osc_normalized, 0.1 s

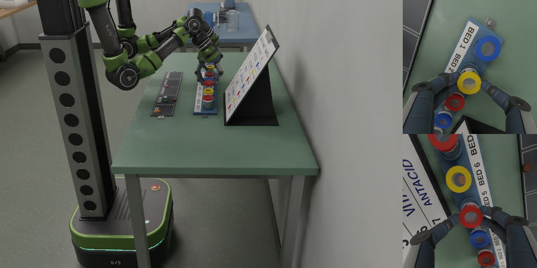R 456 16 77, 0 0 -100, -98 21 0, 34, tips 0 -25 145, 12 26 146, -12 26 146. L 456 214 77, 0 0 -100, 91 41 0, 34, tips 0 26 145, 12 -25 146, -12 -25 146. Base. Camera 500 -1462 655, -5 87 -49, 100 4 -2

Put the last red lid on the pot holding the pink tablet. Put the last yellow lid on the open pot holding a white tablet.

[-0.001, 0.000, -0.019, 0.011, 0.009, 0.000, 0.70, 0.000, 0.000, 0.000, 0.000, 0.000, 0.000, 0.000, 0.000, 0.000, 0.000, 0.000, -0.025, 0.000, 0.000, 0.000, 0.70, 0.000, 0.000, 0.000, 0.000, 0.000, 0.000, 0.000, 0.000, 0.000, 0.000, 0.000, 0.000]
